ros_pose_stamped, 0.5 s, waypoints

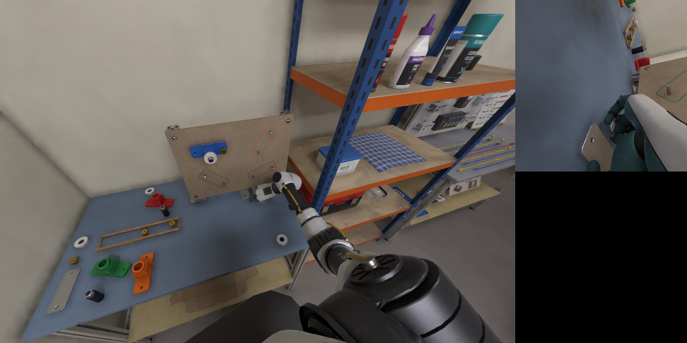R 548 -344 836, 48 -10 -87, 22 98 0, 35, tips 16 13 111, 16 81 112, 6 44 75, -10 40 66, -22 40 59. Base. Head -30 42. Camera 66 -46 1544, 64 -37 -67, -50 -87 0
pose: {position: {x: 0.5476, y: -0.3441, z: 0.8363}, orientation: {x: 0.105, y: 0.961, z: -0.026, w: 0.255}}
gripper: {position: 0.0347}
thumb: {thumb_x: 0.0155, thumb_y: 0.0125, thumb_z: 0.1110}
index: {index_x: 0.0155, index_y: 0.0809, index_z: 0.1116}
middle: {middle_x: 0.0064, middle_y: 0.0436, middle_z: 0.0747}
ring: {ring_x: -0.0096, ring_y: 0.0398, ring_z: 0.0655}
little: {little_x: -0.0216, little_y: 0.0396, little_z: 0.0591}
base: {forward: 0.0000, left: 0.0000, turn_left: 0.000}
head: {pan: -0.521, tilt: 0.732}

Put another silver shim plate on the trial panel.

pose: {position: {x: 0.5491, y: -0.3446, z: 0.8188}, orientation: {x: 0.105, y: 0.960, z: -0.027, w: 0.259}}
gripper: {position: 0.0349}
thumb: {thumb_x: 0.0155, thumb_y: 0.0120, thumb_z: 0.1112}
index: {index_x: 0.0155, index_y: 0.0809, index_z: 0.1115}
middle: {middle_x: 0.0064, middle_y: 0.0436, middle_z: 0.0748}
little: {little_x: -0.0214, little_y: 0.0395, little_z: 0.0588}
base: {forward: 0.0000, left: -0.0001, turn_left: 0.000}
